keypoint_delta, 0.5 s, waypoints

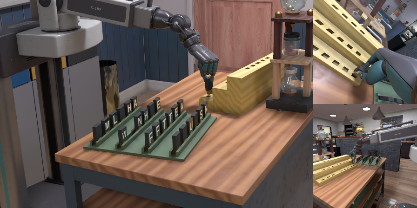R 169 559 1861, -1 100 0, 81 1 -59, 0, tips 15 37 122, 16 59 122, 7 33 71, -8 28 65, -17 31 57. Camera 664, -2 33 94, 100 5 0

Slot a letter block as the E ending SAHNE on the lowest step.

R503504497491499508491501508t501516494i502487496m500500501r500500499l501500501
